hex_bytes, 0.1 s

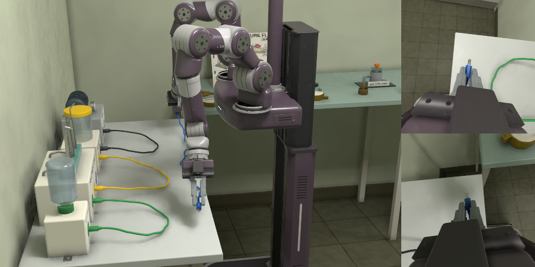R -119 758 2260, -13 79 60, 98 -1 22, 14. L -19 760 1412, 1 81 -58, -100 0 -2, 14. Base. Camera 843, -1 36 93, 100 2 0

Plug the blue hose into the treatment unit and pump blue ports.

87077C76B88080275BFEE7CD89E6FE7728028C2FFB800800800
